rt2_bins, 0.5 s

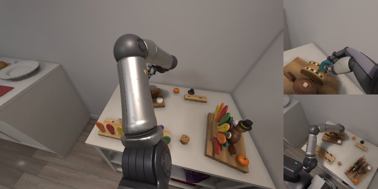R 150 -664 1031, 43 11 -90, 29 -96 2, 1, tips 13 33 105, 20 46 105, 5 46 106, -9 36 47. Base. Head -78 45. Camera 66 -84 1455, 15 -69 -71, -98 -21 0

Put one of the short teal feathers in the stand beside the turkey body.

0 127 129 124 128 131 129 253 128 128 128 128 128 128 128 128 128 128 128 128 128 128 128 128 128
